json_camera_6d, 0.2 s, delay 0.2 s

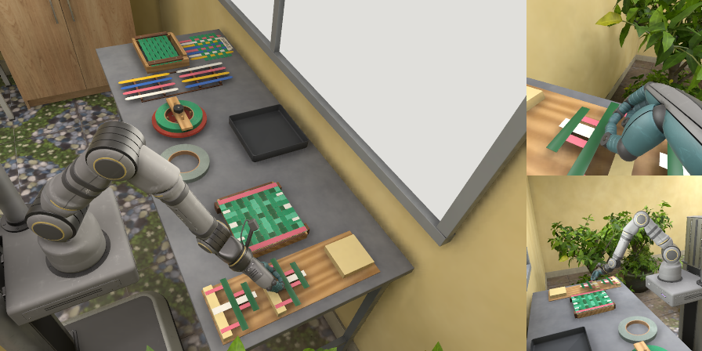R 43 264 985, 55 31 78, 45 68 -58, 0, tips 15 34 91, 16 44 92, 5 36 62. Base. Camera 945, 7 -68 -73
{"arm": {"position": [0.043, 0.264, 0.985], "rotation": [0.707, -0.667, -0.235, 0.446, 0.678, -0.584], "gripper": 0.000, "thumb": [0.015, 0.034, 0.091], "index": [0.016, 0.044, 0.092], "middle": [0.005, 0.036, 0.062]}, "base": [0.000, 0.000, 0.000]}

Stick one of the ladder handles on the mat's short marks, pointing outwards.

{"arm": {"position": [0.043, 0.271, 0.992], "rotation": [0.714, -0.661, -0.232, 0.438, 0.680, -0.587], "gripper": 0.014, "thumb": [0.014, 0.020, 0.091], "index": [0.014, 0.058, 0.092], "middle": [0.005, 0.036, 0.063]}, "base": [0.000, 0.000, 0.000]}
